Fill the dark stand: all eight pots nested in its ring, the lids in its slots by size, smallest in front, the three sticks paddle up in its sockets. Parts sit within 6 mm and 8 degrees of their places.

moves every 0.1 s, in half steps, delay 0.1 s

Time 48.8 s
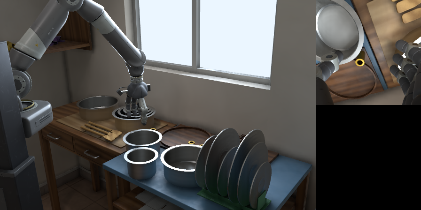C520 R470646619500600499456501590103t500436676i530562678m500562678r470561678e412505582

R438502590502480499500
R438500590500482500500
R439500592500482500500
R439502592501480502500
R438502590501480502500
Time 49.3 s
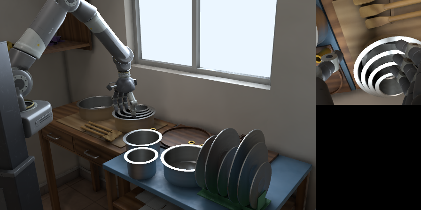C520 R453646643500600499441501580103t500436676i530562678m500562678r470561678e405508593

R438502590502480499500
R439500592502480499500
R439502592500480500500
R439502592500480500500
R438502590501480502500
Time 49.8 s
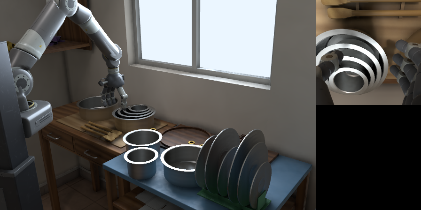C520 R436647668500600499426501567103t500436676i530562678m500562678r470561678e399514605

R438500590503480501500
R440500589502480499500
R439502592502480499500
R437502592502480499500
R438502590500482500500
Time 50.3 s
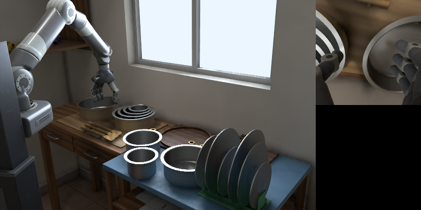C520 R419647694500600499415500552103t500436676i530562678m500562678r470561678e393524617

R445500583500482500500
R451502572503484501500
R462500556503488501500
R475500537502492499500
R488500519502496499500
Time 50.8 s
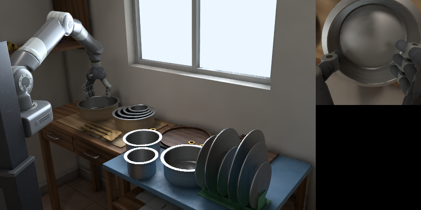C520 R406647713500600499408500539103t500436676i530562678m500562678r470561678e388536627

R496500506
hold
hold
R501510497t500496500i500504500m500504500r500505500
R501522497t500488500i500513500m500512500r500513500
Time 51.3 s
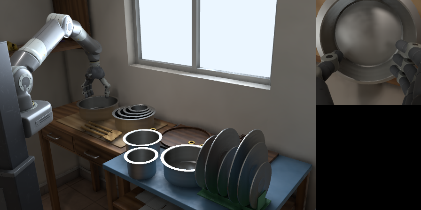C520 R404648714500600500408500538103t500436676i530562678m500562678r470562678e387536627

R501538497t500483500i500516500m500519500r500516500
R502552499t500481500i500517500m500514500r500517500
R502560499i500512500m500512500r500512500
R500562500t500492500i500507500r500507500
R500560500t500496500
